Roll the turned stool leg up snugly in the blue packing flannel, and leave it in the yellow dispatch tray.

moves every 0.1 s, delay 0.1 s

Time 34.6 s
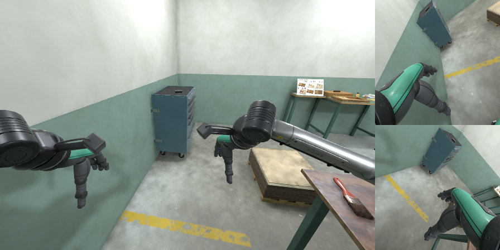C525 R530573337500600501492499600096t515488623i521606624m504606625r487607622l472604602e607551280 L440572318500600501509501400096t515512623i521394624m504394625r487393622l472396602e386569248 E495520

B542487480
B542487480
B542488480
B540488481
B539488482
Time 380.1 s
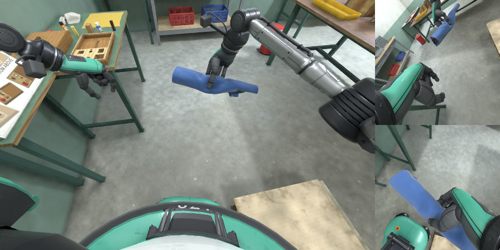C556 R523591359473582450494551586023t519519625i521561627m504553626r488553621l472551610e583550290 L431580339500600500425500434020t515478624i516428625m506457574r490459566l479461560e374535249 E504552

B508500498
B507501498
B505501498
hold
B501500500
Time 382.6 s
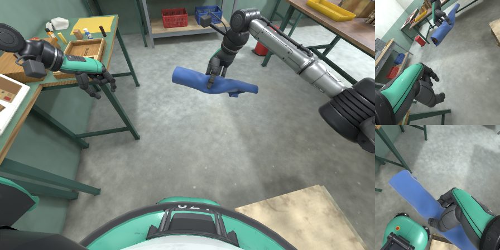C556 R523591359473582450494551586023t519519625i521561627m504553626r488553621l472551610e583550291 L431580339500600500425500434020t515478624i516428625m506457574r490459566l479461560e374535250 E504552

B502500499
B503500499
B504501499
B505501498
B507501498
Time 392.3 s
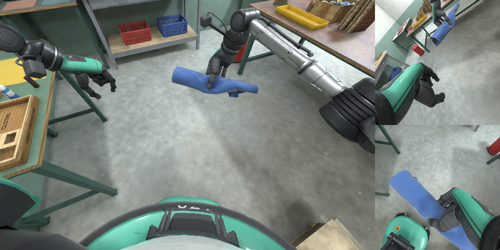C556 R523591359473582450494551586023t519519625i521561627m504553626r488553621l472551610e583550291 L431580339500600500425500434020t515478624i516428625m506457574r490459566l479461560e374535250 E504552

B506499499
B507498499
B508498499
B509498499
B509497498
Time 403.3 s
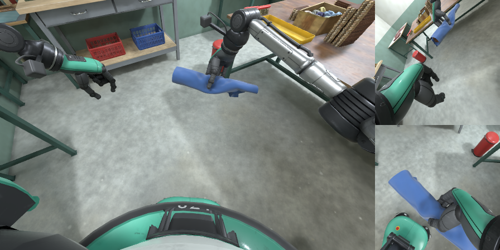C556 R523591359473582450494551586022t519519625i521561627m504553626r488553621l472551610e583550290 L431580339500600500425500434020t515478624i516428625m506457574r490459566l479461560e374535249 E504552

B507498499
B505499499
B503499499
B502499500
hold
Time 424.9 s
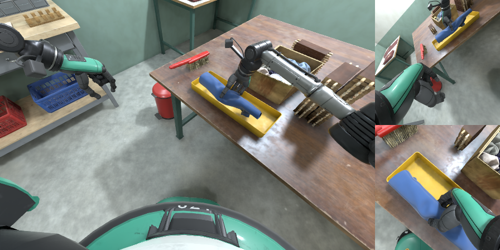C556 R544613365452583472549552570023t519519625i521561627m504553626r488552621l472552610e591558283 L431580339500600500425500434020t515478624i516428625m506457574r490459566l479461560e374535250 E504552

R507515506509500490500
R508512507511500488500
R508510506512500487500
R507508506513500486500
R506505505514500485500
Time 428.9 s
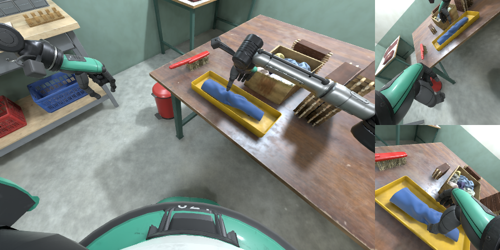C556 R550594367492599508560499580066t515506625i521587625m504587626r487588622l472590609e598552282 L431580339500600500425500434020t515478624i516428625m506457574r490459566l479461560e374535250 E504552

R497476489
R498486494499499499500
R499494498
R499498500500500500500
hold
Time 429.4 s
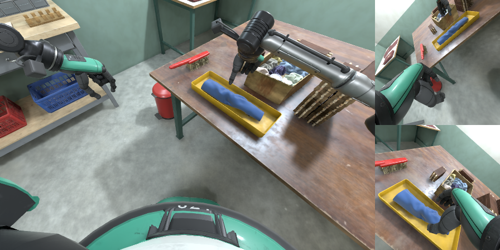C556 R548583362493599507559498581066t515506625i521587625m504587626r487588622l472590609e600548282 L431580339500600500425500434020t515478624i516428625m506457574r490459566l479461560e374535250 E504552

hold
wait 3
R500501499
hold
hold
hold
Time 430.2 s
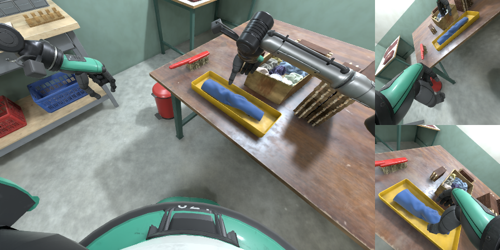C556 R548583362492599508559499580066t515506625i521587625m504587626r487588622l472590609e600548282 L431580339500600500425500434020t515478624i516428625m506457574r490459566l479461560e374535250 E504552

hold
hold
hold
hold
hold
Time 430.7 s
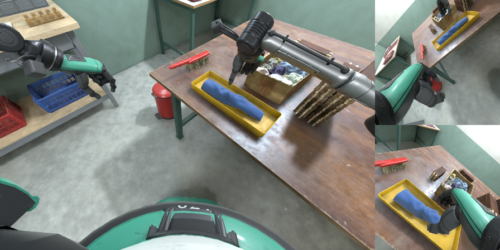C556 R548583362492599508559498580066t515506625i521587625m504587626r487588622l472590609e600548282 L431580339500600500425500434020t515478624i516428625m506457574r490459566l479461560e374535250 E504552

hold
hold
hold
hold
hold
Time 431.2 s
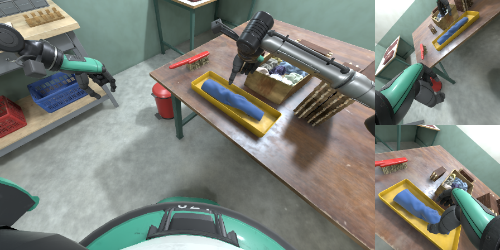C556 R548583362492599508559498580066t515506625i521587625m504587626r487588622l472590609e600548282 L431580339500600500425500434020t515478624i516428625m506457574r490459566l479461560e374535250 E504552

done
